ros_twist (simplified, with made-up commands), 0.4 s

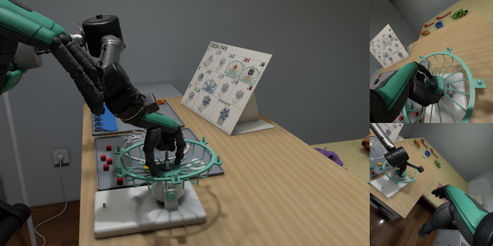R 420 -239 321, 0 0 -100, 91 42 0, 96, tips 15 -12 123, 21 106 124, 4 106 125, -13 107 122, -28 104 102. L 538 30 109, 5 -2 -100, -72 -69 -2, 31, tips 16 -15 124, 16 -79 125, 6 -45 63, -10 -42 56, -22 -42 51. Base. Camera 600 -621 442, -3 94 -34, 100 3 -1

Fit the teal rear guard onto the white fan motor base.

right_twist: {linear: {x: 0.000, y: 0.000, z: 0.000}, angular: {x: 0.00, y: 0.00, z: 0.00}}
right_gripper: {position: 0.096}
right_thumb: {thumb_x: 0.000, thumb_y: 0.000, thumb_z: 0.000}
right_index: {index_x: 0.000, index_y: 0.000, index_z: 0.000}
right_middle: {middle_x: 0.000, middle_y: 0.000, middle_z: 0.000}
right_ring: {ring_x: 0.000, ring_y: 0.000, ring_z: 0.000}
right_little: {little_x: 0.000, little_y: 0.000, little_z: 0.000}
left_twist: {linear: {x: 0.002, y: -0.002, z: -0.006}, angular: {x: 0.00, y: 0.00, z: 0.02}}
left_gripper: {position: 0.017}
left_thumb: {thumb_x: 0.000, thumb_y: 0.000, thumb_z: 0.000}
left_index: {index_x: 0.000, index_y: 0.000, index_z: 0.000}
left_middle: {middle_x: 0.000, middle_y: 0.000, middle_z: 0.000}
left_ring: {ring_x: 0.000, ring_y: 0.000, ring_z: 0.000}
left_little: {little_x: 0.000, little_y: 0.000, little_z: 0.000}
cmd_vel: {linear: {x: 0.000, y: 0.000}, angular: {z: 0.000}}
